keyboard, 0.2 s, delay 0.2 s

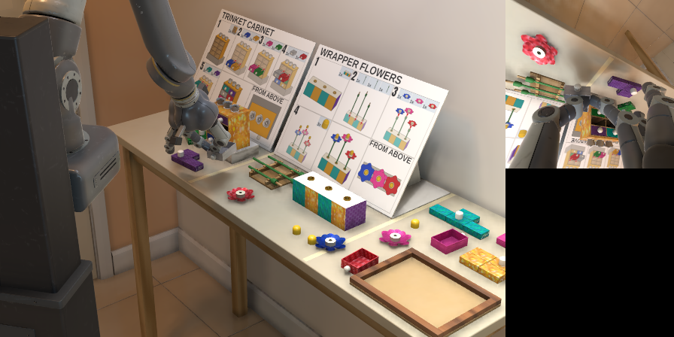R -114 788 1694, 24 87 44, -88 0 47, 0, tips 0 -11 175, 30 99 175, 0 7 178, -30 96 176. Base. Camera 1680, -1 45 89, 100 2 0

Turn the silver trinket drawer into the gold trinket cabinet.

> a20 r2 w31 i2 e5 l1
